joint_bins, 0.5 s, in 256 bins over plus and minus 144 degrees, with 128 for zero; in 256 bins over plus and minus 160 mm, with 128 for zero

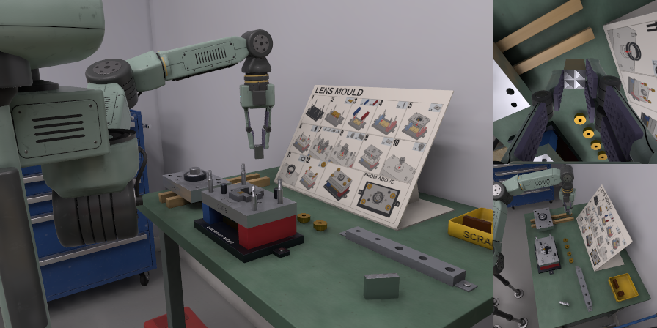R joints -71 116 82 81 66 101 -75, 712 245 982, 1 1 -100, 87 -48 0, 23. Torso joints 569. Base. Camera 76 -605 1188, 56 79 -24, 81 -58 -4

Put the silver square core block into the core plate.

124 125 113 144 125 134 163 0 128 128 128 128
